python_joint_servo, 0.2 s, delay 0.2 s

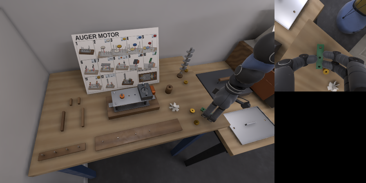R joints 103 63 -121 113 -68 2 24, 639 -429 31, -3 7 -100, -40 91 8, 13, tips 0 -19 158, 15 16 159, -15 16 160. Torso joints 752. Base. Camera 530 34 588, 53 -28 -80, -42 -91 4
arm.servo_j([1.794, 1.099, -2.112, 1.965, -1.184, 0.031, 0.419])
arm.gripper.move(0.013)
arm.move_thumb(0.000, -0.019, 0.158)
arm.move_index(0.015, 0.016, 0.159)
arm.move_middle(-0.015, 0.016, 0.160)
torso.move(0.752)
base.move(0.000, 0.000, 0.000)

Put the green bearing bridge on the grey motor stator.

arm.servo_j([1.829, 0.930, -2.040, 1.907, -1.239, 0.104, 0.727])
arm.gripper.move(0.009)
arm.move_thumb(0.000, -0.017, 0.157)
arm.move_index(0.015, 0.015, 0.159)
arm.move_middle(-0.015, 0.014, 0.160)
